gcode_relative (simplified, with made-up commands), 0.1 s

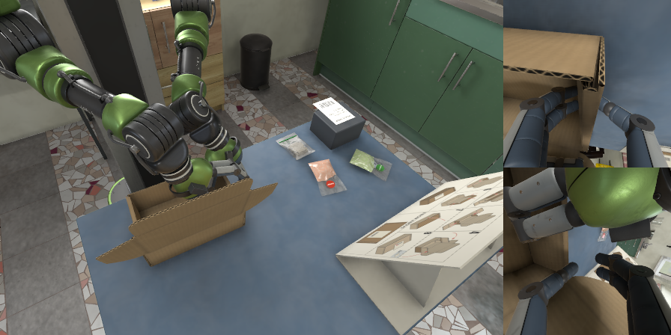R 523 103 118, 18 78 -60, -12 62 77, 25, tips 0 -21 145, 12 20 146, -12 20 147. L 478 100 34, 39 -15 -91, 12 99 -11, 18, tips 0 17 143, 12 -20 146, -12 -17 145. Base. Camera 852 -83 640, -53 36 -77, 53 85 3

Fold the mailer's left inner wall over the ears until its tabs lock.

T1 G91 G1 X0.0 Y0.0 Z0.0 A0.0 B0.0 C0.0 S24.8
T2 G91 G1 X0.0 Y0.0 Z0.0 A0.0 B0.0 C0.0 S3.6
